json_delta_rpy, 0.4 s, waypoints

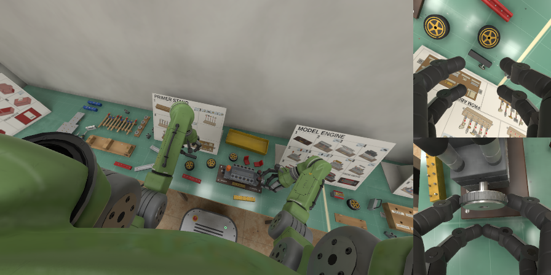R 375 -226 50, -21 57 -79, 96 -2 -27, 45, tips 19 -28 147, 18 33 147, -18 6 141, -18 -7 142. L 402 188 192, -1 0 -100, -50 87 1, 38, tips 19 27 146, 18 -27 146, -18 -26 146, -18 27 147. Base. Camera 98 17 845, 50 13 -85, 26 -97 0

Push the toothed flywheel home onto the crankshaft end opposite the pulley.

{"right": {"position": {"x": 0.6, "y": 7.8, "z": 0.3}, "grip": 0.24, "thumb": {"thumb_x": 0.0, "thumb_y": 17.5, "thumb_z": -4.9}, "index": {"index_x": 0.0, "index_y": -25.1, "index_z": -7.0}, "middle": {"middle_x": 0.0, "middle_y": -3.2, "middle_z": -2.2}, "ring": {"ring_x": 0.0, "ring_y": 2.7, "ring_z": -1.0}}, "left": {"position": {"x": 0.1, "y": 0.1, "z": -0.1}, "thumb": {"thumb_x": 0.0, "thumb_y": 0.3, "thumb_z": 0.0}, "index": {"index_x": 0.0, "index_y": -0.6, "index_z": 0.1}, "middle": {"middle_x": 0.0, "middle_y": -0.7, "middle_z": 0.8}, "ring": {"ring_x": 0.0, "ring_y": -0.4, "ring_z": -0.6}}, "base": {"forward": -0.2, "left": 0.2, "turn_left": 0.0}}
